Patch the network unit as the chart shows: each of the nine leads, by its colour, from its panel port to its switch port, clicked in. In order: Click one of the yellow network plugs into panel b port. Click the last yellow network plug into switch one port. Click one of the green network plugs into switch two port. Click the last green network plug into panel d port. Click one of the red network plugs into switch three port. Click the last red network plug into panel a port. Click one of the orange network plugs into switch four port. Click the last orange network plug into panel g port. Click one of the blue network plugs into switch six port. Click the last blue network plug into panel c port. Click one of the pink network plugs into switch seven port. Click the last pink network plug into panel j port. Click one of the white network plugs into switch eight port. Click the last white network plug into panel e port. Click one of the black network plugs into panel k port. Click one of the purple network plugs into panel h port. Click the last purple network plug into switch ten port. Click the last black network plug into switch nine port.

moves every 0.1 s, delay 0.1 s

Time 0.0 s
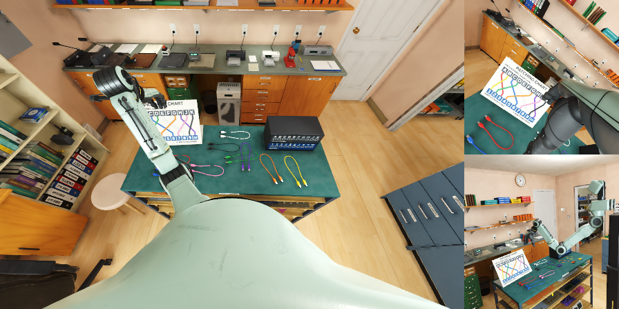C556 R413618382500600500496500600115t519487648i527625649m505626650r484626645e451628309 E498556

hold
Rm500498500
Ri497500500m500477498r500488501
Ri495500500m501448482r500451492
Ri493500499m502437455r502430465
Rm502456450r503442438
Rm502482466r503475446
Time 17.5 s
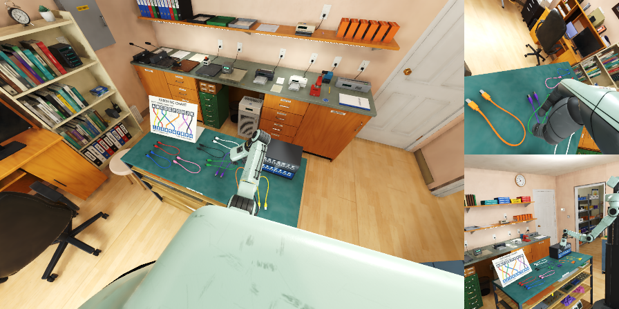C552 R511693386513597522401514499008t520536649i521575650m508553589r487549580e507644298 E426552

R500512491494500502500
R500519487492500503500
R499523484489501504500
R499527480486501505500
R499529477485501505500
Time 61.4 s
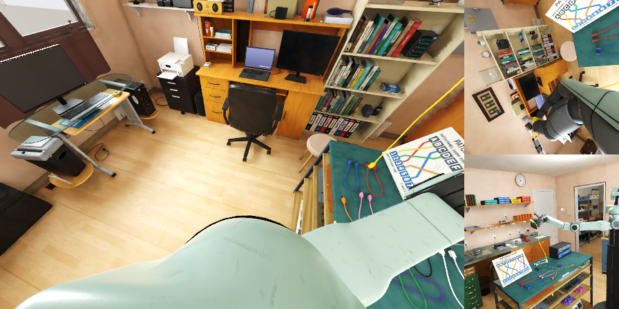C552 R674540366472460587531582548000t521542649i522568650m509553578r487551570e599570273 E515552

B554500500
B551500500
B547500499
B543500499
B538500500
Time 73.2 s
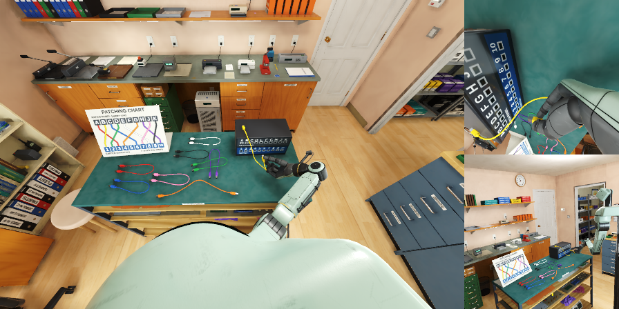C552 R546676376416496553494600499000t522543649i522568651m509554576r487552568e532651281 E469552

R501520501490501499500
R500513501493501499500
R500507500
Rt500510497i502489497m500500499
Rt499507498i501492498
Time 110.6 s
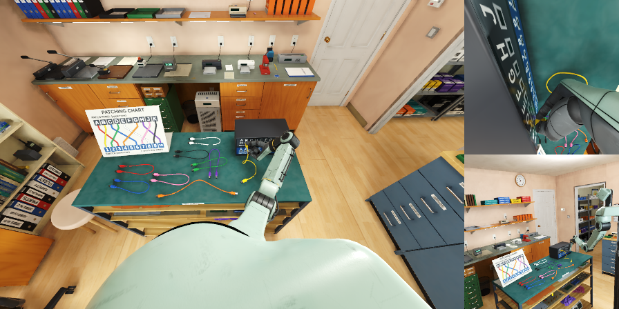C552 R524673404423517562496595469000t513543648i522565651m508554576r487552567e524644301 E469552

R493500509500502499500
R496501510500495501500
R498501510500491501500
R498500510500492501500
R496499508500499500500
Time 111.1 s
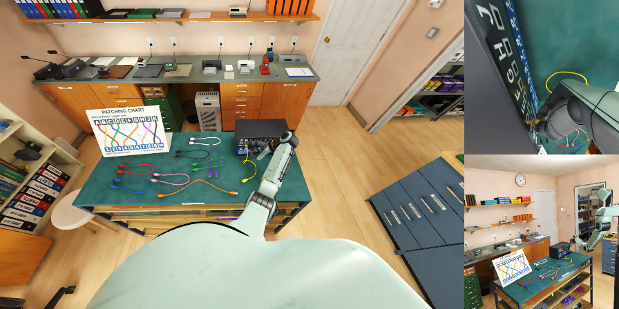C552 R524673404423517561496595468000t513543648i522565651m508554576r487552567e525643302 E469552

R493499506500506498500
R491500504501508497500
R491501504501507498500
R493501506500502500500
R495500507500496501500
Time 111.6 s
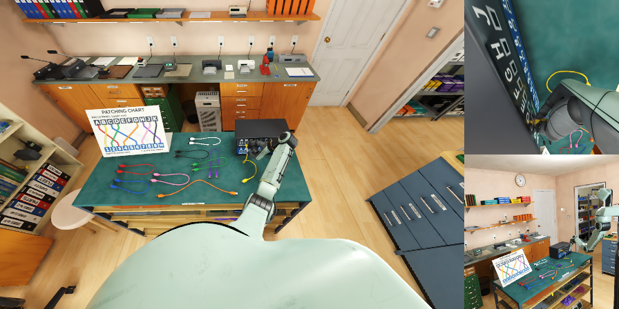C552 R523673405427519566496595468000t513543648i522565651m508554576r487552567e523645299 E469552

R496500507500495501500
hold
hold
R496500503503500499500
R497501500507500499500
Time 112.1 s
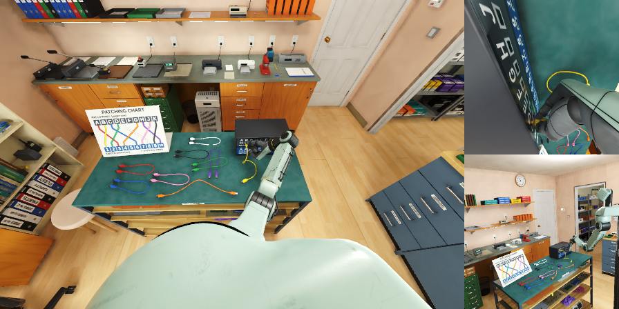C552 R524673405424517563495595468000t513543648i522565651m508554576r487552567e524643301 E469552

R498501498508501500500
R499501496507501500500t509535485
R500500496504500500500
R500499497
hold
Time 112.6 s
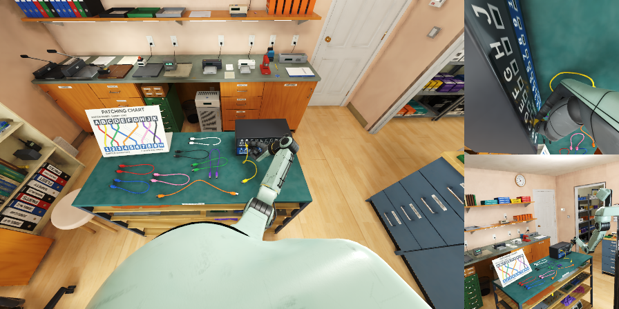C552 R524673403425511565496598479000t515542649i522565651m508554576r487552567e523647295 E469552

hold
R501500497501500500500
hold
hold
R500499497t505528490i506471488
Rt502510497i502490497
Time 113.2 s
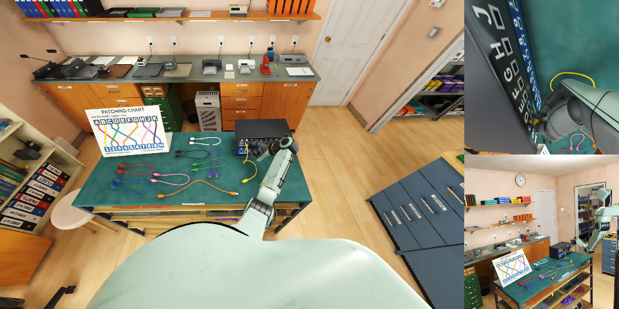C552 R524673403425510565496598479000t515542649i522565651m508554576r487552567e523647295 E469552

Rt500499500i500501500
hold
hold
Rt500500499i500500499
Rt500497499i500502499
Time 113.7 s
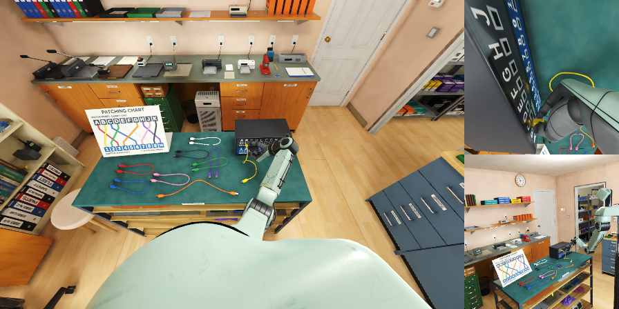C552 R524673403425510565496598479002t515540649i522568652m508554576r487552567e523648295 E469552

R500500500t501494500i499507499m500499503r500498503
Rt503493500i499511498m500500505r500497507
Rt503497500i499507499m500497507r500497508
Rt502501500i499502500m500499508r500499507
Rt501503500m500501505r500500505
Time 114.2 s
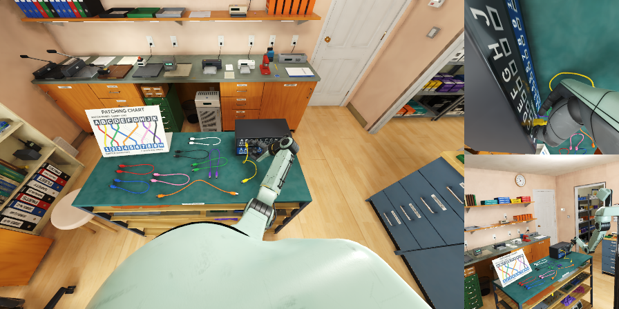C552 R524673403425510565496598479012t518534649i521577649m508551582r487548575e523648295 E469552

Rm500502504
Ri500499500m500500503r500500502
Rt501501500m500500503
hold
R500500499
R504500496
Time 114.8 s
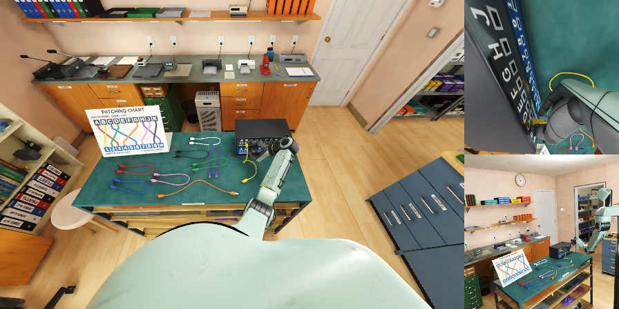C552 R524673403425510565496598480009t519536649i521576650m508553589r487549579e523648295 E469552

R509499492
R514497488
R517497485
R518498485
R516498486
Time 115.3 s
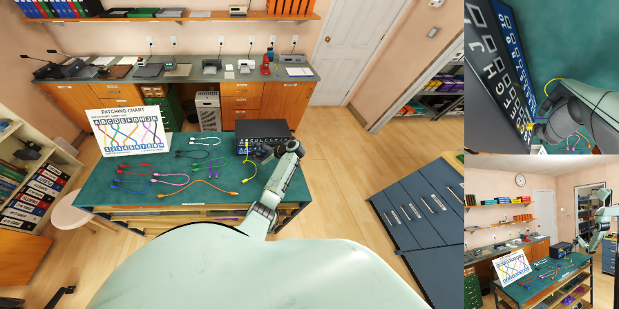C552 R531672397425510565496598479009t519537649i521576650m508553589r487549579e525649292 E469552

R513498489
R510498492
R505499495
hold
hold
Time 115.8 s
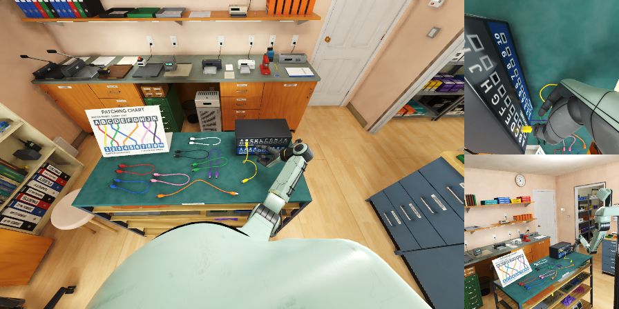C552 R536671392425510565496598479009t519537649i521576650m508553589r487549579e527649290 E469552

hold
R500500499502498499500
R500501498504495498500
R499503496506493497500
R499503495508492496500
R498503494510490495500
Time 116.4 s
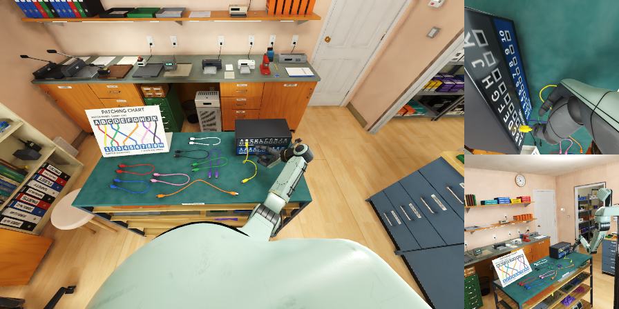C552 R536672391421509560500599485009t519537649i521576650m508553589r487549579e528649290 E469552

R497503494511489494500
R497504493512488494500
R498504493512488494500
R498504493512488494500
R497503493512488493500
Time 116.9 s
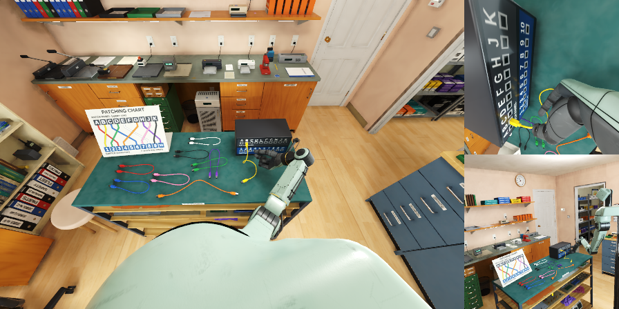C552 R534674387410507544511599508009t519537649i521576650m508553589r487549579e528650288 E469552

R497503493512488493500
R498503493512488494500
R499502493512488494500
R499502493512488494500
R499502493512488494500
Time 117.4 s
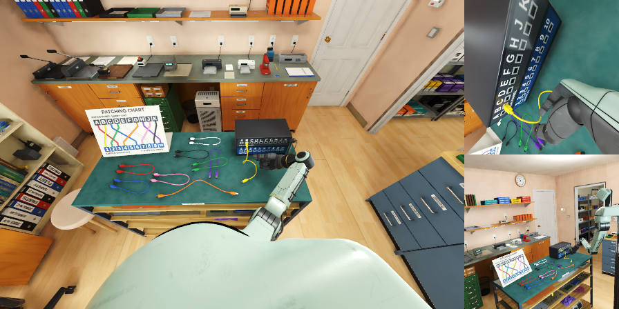C552 R533676382403511524518592534009t519537649i521576650m508553589r487549579e528650287 E469552

R499502493512488494500
R499501493512487493500
R499501493512487493500
R500501493512488494500
R500502493512488494500
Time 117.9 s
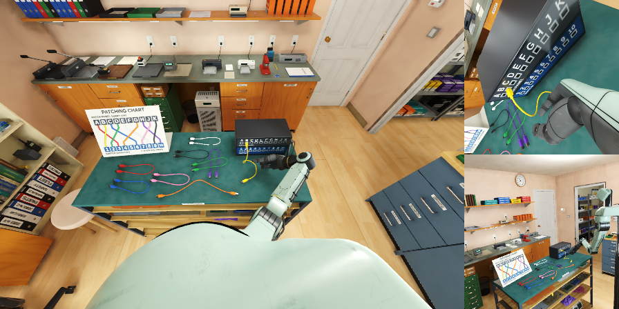C552 R532677377402520503518579559009t519537649i521576650m508553589r487549579e529650287 E469552

R500502494512488494500
R500501494512488494500
R501501494512488494500
R501501495512488494500
R501501495512488494500
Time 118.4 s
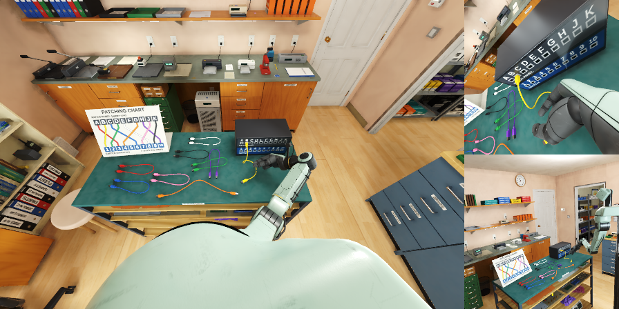C552 R533679373406532487510561579009t519537649i521576650m508553589r487549579e530649288 E469552

R500502495512488494500
R500503495512488494500
R500503496512488494500
R499503496512488494500
R499503496512487494500
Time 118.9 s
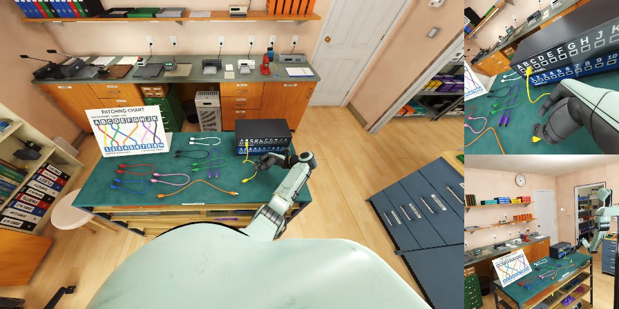C552 R533681370416548475496540591009t519537649i521576650m508553589r487549579e531648289 E469552

R498504497512487494500
R498505497512488494500
R497506497512488494500
R497505497512488494500
R497505497512489494500
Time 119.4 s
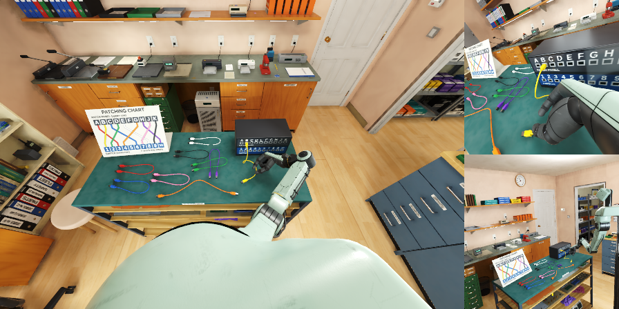C552 R533684368429564469476519595009t519537649i521576650m508553589r487549579e530648289 E469552

R497505497512489495500
R498505497510490495500
R498504498508491496500
R498503498506493497500
R499502499504496498500
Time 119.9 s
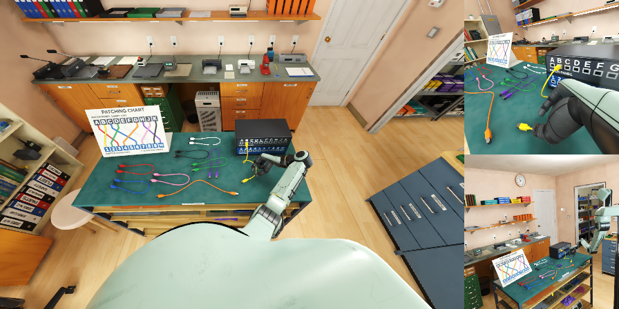C552 R532687366442576471459503591009t519537649i521576650m508553589r487549579e529649289 E469552

R499501499502498499500
hold
hold
hold
R495503498t500496500i500504500
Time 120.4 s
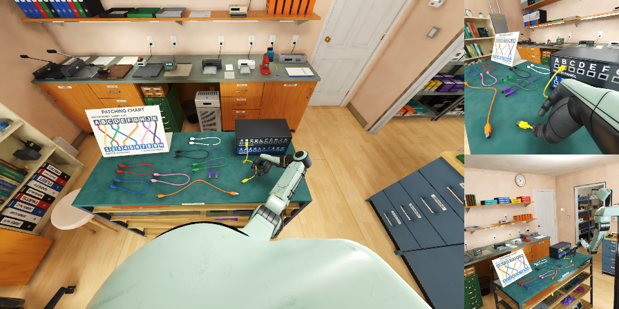C552 R532688366445579472455501589009t519537649i521576650m508553589r487549579e528649289 E469552

R489508496
R483512493501501500500
R480514492
R481518492
R484519494
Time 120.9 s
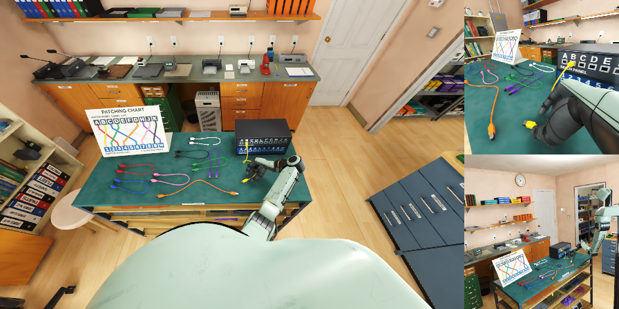C552 R524694363445579473456500590014t519533649i521580650m508553589r487549579e523653284 E469552

R489517495
R494513497
R497507498
hold
hold
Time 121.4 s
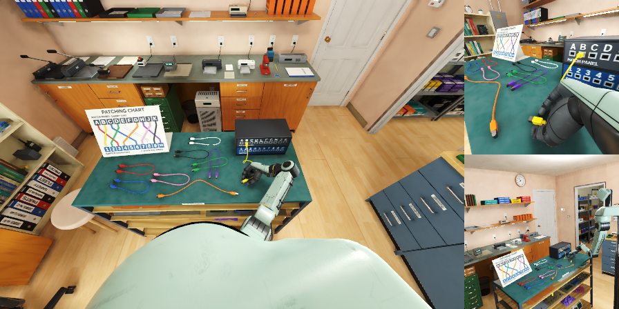C552 R520700361445579473456500590014t520533648i521580650m508553589r487549579e520656281 E469552

hold
Rt499503500i500497500
Rt499505500i500496500
Ri500496500
Rt499505500i500495500
Rt498504500i500496500
Rt498504500i500495500
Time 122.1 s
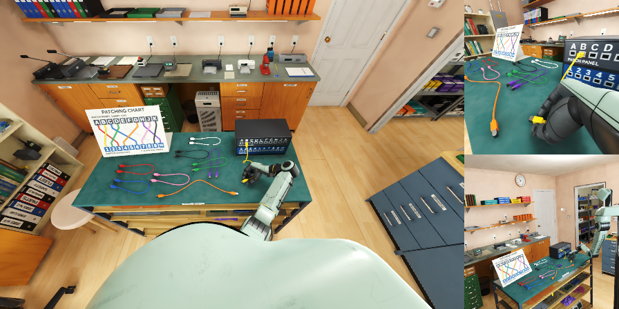C552 R520700361445579473456500590008t521537649i521575650m508553589r487549579e519656281 E469552

Rt498505500i500495500
Rt498506500i501495500
Rt498502499i500499499
Rt499506498i501495498m500500499r500500499
Rt499511496i502490496m500500496r500500496
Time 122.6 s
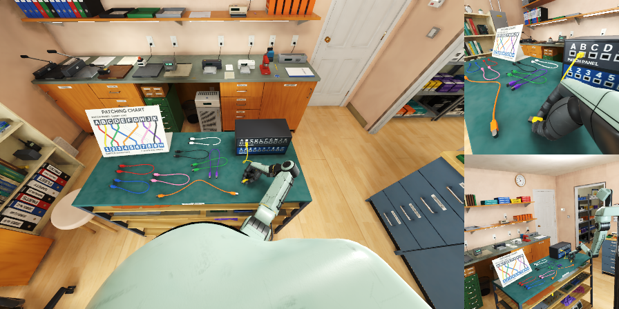C552 R520700361445579473456500590002t522540650i521570651m508553589r487549579e519656281 E469552

Rt499514496i502487496
Rt499513496m500500496r500500496
Rm500500496r500500497
Rm500500496r500500497
Rm500500496r500501497
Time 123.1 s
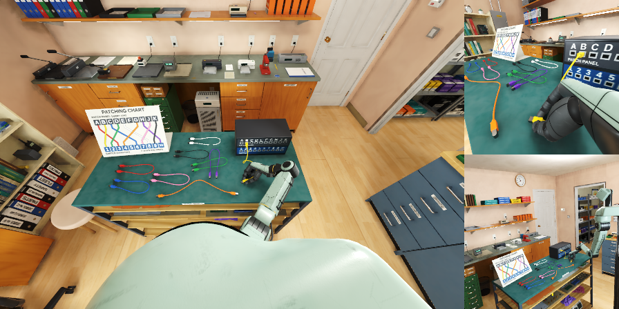C552 R520700361445579473456500590001t522541649i522569650m508553584r487549574e519656281 E469552

hold
R500496500m500500496r500501497
R500488500
R500482501500503500500t500508497i501492497m500500497r500501497
R500480501499507500500t501505499i501495499m500501498
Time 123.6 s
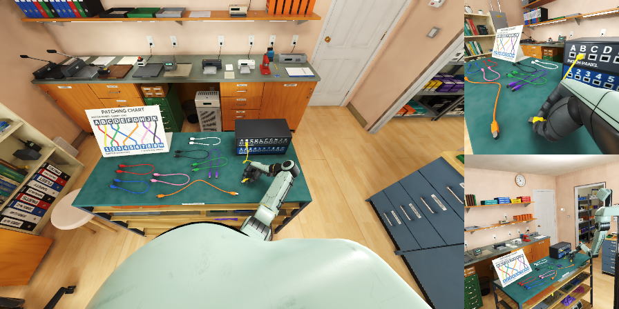C552 R520698361445579473456500590001t520542649i522569650m508553578r487550570e519656281 E469552

R499483502499512499500m500501500r500501500
R499487503498515499500i501494498m500500501
R499490503497517499500t501507498i501492497
R499491503498518499500t501509497i501491497m500500499r500500499
R499491503498518499500t502510497i502490497
